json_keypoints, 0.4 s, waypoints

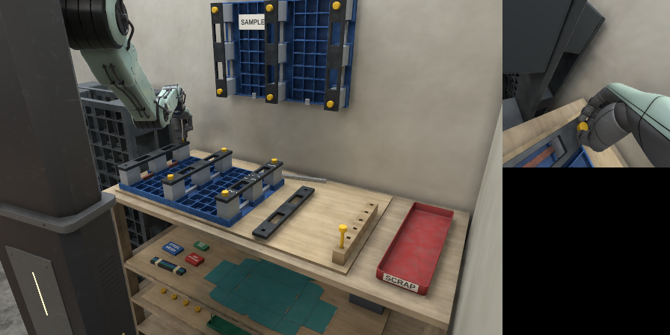R 775 327 930, 0 0 -100, 94 34 0, 14, tips 19 37 149, 31 71 150, 8 71 150, -14 48 80. Base. Camera -500 -614 1447, 83 39 -40, 41 -91 -3
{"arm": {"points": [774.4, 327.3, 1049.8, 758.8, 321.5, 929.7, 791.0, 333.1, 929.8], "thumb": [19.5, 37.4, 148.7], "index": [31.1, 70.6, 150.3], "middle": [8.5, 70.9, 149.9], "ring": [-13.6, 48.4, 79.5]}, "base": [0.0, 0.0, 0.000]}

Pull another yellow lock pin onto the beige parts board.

{"arm": {"points": [774.5, 327.3, 1044.9, 765.1, 323.9, 924.9, 784.0, 330.7, 924.9], "thumb": [23.6, 71.4, 135.0], "index": [28.0, 54.9, 143.3], "middle": [7.2, 56.1, 142.8], "ring": [-13.6, 48.5, 74.0]}}
